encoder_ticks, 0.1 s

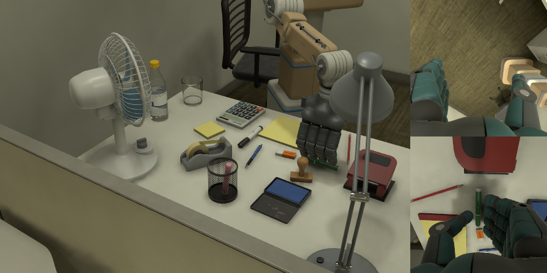R joints 55 8 34 11 -86 51, 668 -203 57, -1 -1 -100, 71 -70 0, 25, tips 0 -26 180, 43 24 184, 14 24 184, -14 24 184, -43 24 184. L joints -57 146 42 -11 81 -132, 467 701 450, 3 0 -100, 0 -100 0, 156, tips 0 97 180, 43 -93 183, 14 -93 183, -14 -93 183, -43 -93 183. Torso joints 565. Camera 1710 -717 815, -84 14 -53, 18 98 -3
2672,2138,2431,2178,1067,2633,25,0,-26,180,43,24,184,14,24,184,-14,24,184,-43,24,184,1394,3703,2525,1921,2966,551,156,0,97,180,43,-93,183,14,-93,183,-14,-93,183,-43,-93,183,565

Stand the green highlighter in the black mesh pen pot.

2718,2136,2298,2184,1154,2626,25,0,-26,180,43,24,184,14,24,184,-14,24,184,-43,24,184,1393,3704,2523,1922,2967,551,156,0,97,180,43,-93,183,14,-93,183,-14,-93,183,-43,-93,183,565
